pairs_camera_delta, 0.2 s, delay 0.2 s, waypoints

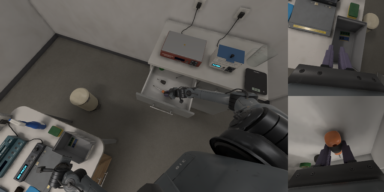R 211 -23 1030, -43 0 90, -60 74 -29, 32. L -498 401 694, -52 14 84, 32 -88 35, 18. Base. Camera 1013, 0 -36 -93

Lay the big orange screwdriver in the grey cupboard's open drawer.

R: position x=+0 y=+0 z=+1 rotation rx=+0.2 ry=+0.1 rz=+0.3 grip=+18 | L: position x=+0 y=+0 z=+0 rotation rx=+0.0 ry=-0.2 rz=-0.6 | base forward=+0 left=+0 turn_left=+0.0
